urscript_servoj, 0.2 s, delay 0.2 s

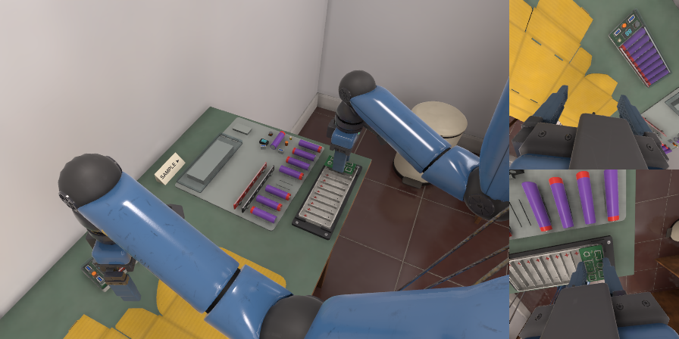R joints 33 -15 118 0 -102 -25, 298 -356 43, 0 -1 -100, -13 -99 1, 32. L joints -12 27 86 0 -112 32, 571 110 148, 0 0 -100, 33 -94 0, 94. Torso joints 689. Camera 261 310 717, 26 -62 -74, -93 -35 -3
servoj([0.5701, -0.2646, 2.0561, -0.0054, -1.7886, -0.4370]) # right
rq_move(168) # right
servoj([-0.2143, 0.4640, 1.4957, -0.0041, -1.9626, 0.5512]) # left
rq_move(0) # left
set_torso([0.689])

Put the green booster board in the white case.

servoj([0.5756, -0.2756, 2.0515, -0.0072, -1.7750, -0.4434]) # right
rq_move(181) # right
